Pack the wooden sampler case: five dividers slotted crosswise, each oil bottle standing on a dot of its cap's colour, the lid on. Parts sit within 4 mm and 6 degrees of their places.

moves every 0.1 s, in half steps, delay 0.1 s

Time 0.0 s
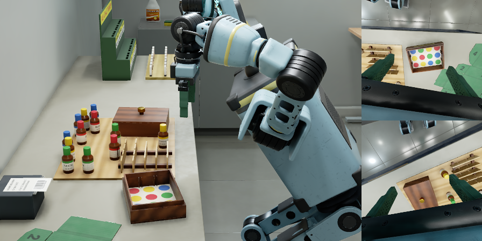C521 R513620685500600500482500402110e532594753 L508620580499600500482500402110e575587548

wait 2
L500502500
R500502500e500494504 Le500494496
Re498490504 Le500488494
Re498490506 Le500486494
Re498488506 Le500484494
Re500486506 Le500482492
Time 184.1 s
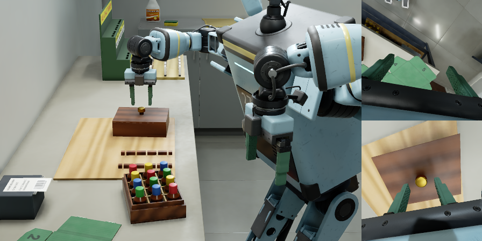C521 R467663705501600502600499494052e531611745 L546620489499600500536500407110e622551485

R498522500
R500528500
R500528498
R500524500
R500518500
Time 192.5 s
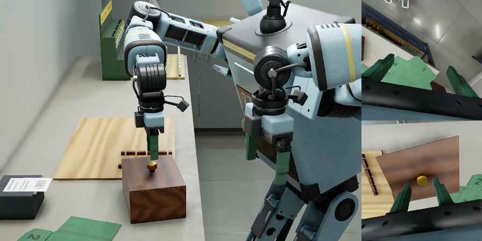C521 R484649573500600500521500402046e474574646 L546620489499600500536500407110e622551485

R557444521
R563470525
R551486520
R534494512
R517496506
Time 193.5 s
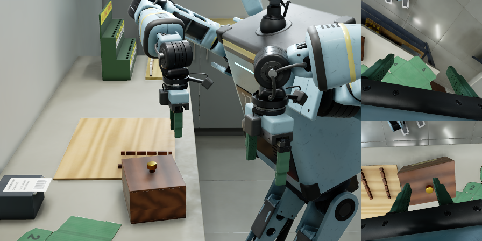C521 R500638579500600500521500402046e477563650 L546620489499600500536500407110e622551485

hold
hold
hold
hold
hold
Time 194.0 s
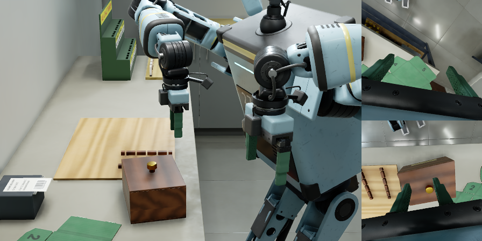C521 R499638579500600500521500402046e477563650 L546620489499600500536500407110e622551485

done
